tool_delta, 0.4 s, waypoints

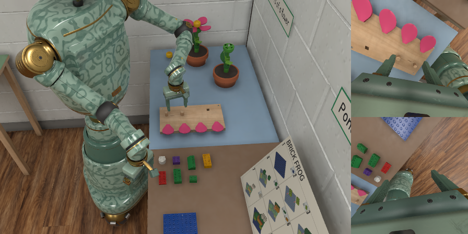R -157 970 623, -4 100 3, -55 0 -84, 110. L -26 1041 1061, 1 100 0, -96 1 -29, 72. Base. Camera 1896, -2 72 69, 100 3 0

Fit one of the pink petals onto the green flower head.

R500500500 L541562570500500528500 B500500500
